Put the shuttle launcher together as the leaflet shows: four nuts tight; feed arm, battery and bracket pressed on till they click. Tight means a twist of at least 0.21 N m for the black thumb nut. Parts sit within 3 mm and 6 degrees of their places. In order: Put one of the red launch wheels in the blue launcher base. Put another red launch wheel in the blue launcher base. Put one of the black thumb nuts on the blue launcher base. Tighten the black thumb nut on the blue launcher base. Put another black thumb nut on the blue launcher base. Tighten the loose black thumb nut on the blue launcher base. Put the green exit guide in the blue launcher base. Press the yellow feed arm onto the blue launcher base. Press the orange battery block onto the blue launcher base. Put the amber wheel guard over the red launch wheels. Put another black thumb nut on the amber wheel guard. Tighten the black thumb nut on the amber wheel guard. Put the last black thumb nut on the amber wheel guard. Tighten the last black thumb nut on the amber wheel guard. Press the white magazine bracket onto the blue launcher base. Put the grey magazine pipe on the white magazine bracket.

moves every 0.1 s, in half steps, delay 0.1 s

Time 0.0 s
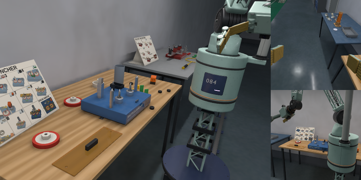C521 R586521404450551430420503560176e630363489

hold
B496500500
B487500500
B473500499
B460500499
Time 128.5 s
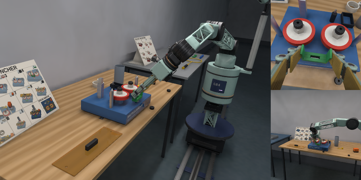C521 R515608531445579527544500590080e627521605

R500512500
R500510500
R500512500
R500512500
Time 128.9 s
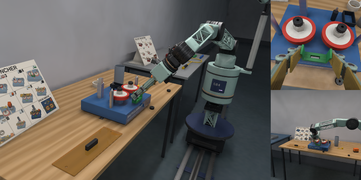C521 R515610531444579526543500590080e627521605

R500512500
R500512500
R500512500
hold
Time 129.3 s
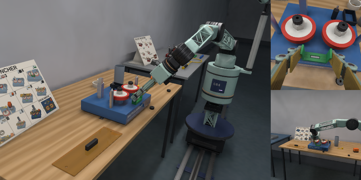C521 R515612531444579526543500590080e626522605

hold
R500500500
hold
hold
hold
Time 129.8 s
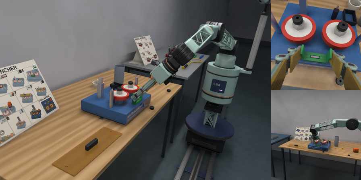C521 R515612531444579526543500590080e626522605

hold
R500502500500500500517
hold
hold
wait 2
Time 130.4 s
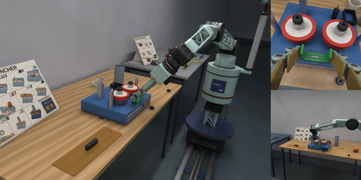C521 R515612531445579526543500590097e626522605

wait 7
R500496500
R500488500
R502468501
R502448501
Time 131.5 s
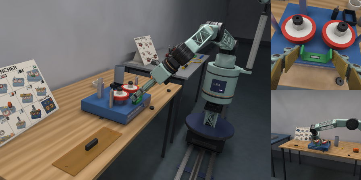C521 R515611531444579526543500590098e626521605

R502426505
R501418512500500500500
R501426530501496503500
R503440547503494504460
